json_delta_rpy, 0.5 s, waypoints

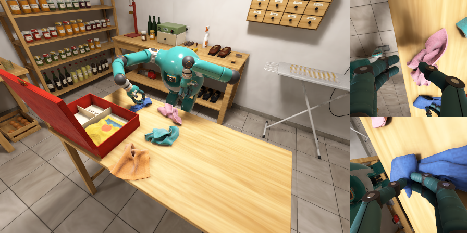R 510 -33 37, -50 25 -83, 75 -35 -56, 7, tips 0 -12 144, 12 12 146, -12 12 146. L 443 273 140, -1 -1 -100, 99 -17 -1, 35, tips 0 27 145, 12 -25 147, -12 -26 147. Base. Camera 1271 660 714, -68 -37 -63, -51 86 5

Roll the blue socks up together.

{"right": {"position": {"x": -3.8, "y": 2.4, "z": 8.0}, "rotation": {"roll": -1.7, "pitch": -2.3, "yaw": -1.0}, "grip": 0.07, "thumb": {"thumb_x": 0.0, "thumb_y": -0.5, "thumb_z": 0.2}, "index": {"index_x": 0.0, "index_y": 0.2, "index_z": 0.1}, "middle": {"middle_x": 0.0, "middle_y": 0.2, "middle_z": 0.1}}, "left": {"position": {"x": -0.4, "y": 0.4, "z": -0.9}, "grip": 0.27, "thumb": {"thumb_x": 0.0, "thumb_y": 0.3, "thumb_z": 0.0}, "index": {"index_x": 0.0, "index_y": 0.3, "index_z": 0.0}, "middle": {"middle_x": 0.0, "middle_y": -0.1, "middle_z": 0.0}}, "base": {"forward": -0.4, "left": 0.0, "turn_left": 0.0}}
